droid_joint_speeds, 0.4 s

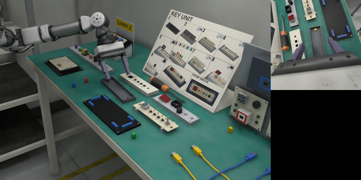R joints -68 65 83 113 82 81 50, 676 -54 78, -3 -62 -78, -100 5 0, 80. Torso joints 641. Base. Camera 101 -936 602, 52 70 -49, 81 -59 2

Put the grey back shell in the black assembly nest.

[0.00, -0.04, 0.04, -0.10, -0.03, 0.02, 0.16, 0.30, 0.000, 0.000, 0.000, 0.000]
